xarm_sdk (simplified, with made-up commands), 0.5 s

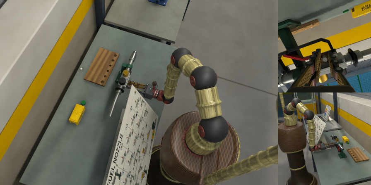R 490 -343 128, 100 -7 1, 7 95 30, 19. Base. Camera 366 435 1556, 2 -46 -89, -97 -23 9
arm.set_servo_cartesian([489.8, -343.1, 127.6, 87.3, 72.7, 83.3])
arm.set_gripper_position(123)
base.move(0.0, 0.0, 0.0)

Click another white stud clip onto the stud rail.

arm.set_servo_cartesian([490.4, -342.7, 127.7, 87.5, 72.8, 83.5])
arm.set_gripper_position(47)
